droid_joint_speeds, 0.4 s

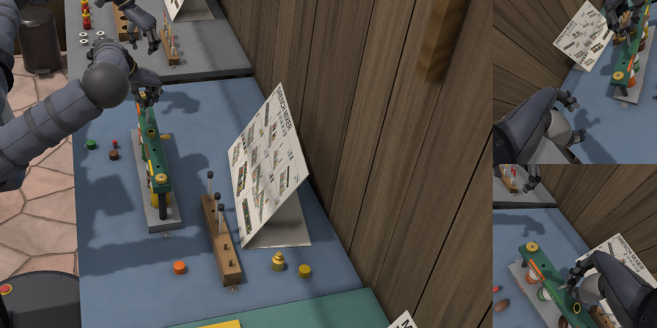R joints 123 5 -107 103 -98 62 -96, 471 111 238, 0 0 -100, 94 34 0, 8, tips 15 34 124, 25 56 126, 7 58 125, -10 43 56, -22 41 51. L joints 132 79 -122 96 114 -66 -26, 507 405 252, 0 0 -100, -77 64 0, 43, tips 15 -18 124, 24 -76 125, 6 -76 125, -10 -40 66, -21 -39 59. Torso joints 667. Base. Camera 315 -1221 1129, 26 72 -64, 96 -29 5

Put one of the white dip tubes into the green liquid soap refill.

[-0.15, -0.07, -0.20, 0.07, -0.28, -0.13, 0.25, 1.00, 0.000, 0.000, 0.000, 0.000, 0.000, 0.000, 0.000, 0.000, 0.000, 0.000, 0.000, 0.000, 0.000, 0.000, 0.000, 0.00, 0.00, 0.00, 0.00, 0.00, 0.00, 0.00, 0.55, 0.000, 0.000, 0.000, 0.000, 0.000, 0.000, 0.000, 0.000, 0.000, 0.000, 0.000, 0.000, 0.000, 0.000, 0.000, 0.000, 0.000, 0.000, 0.000]
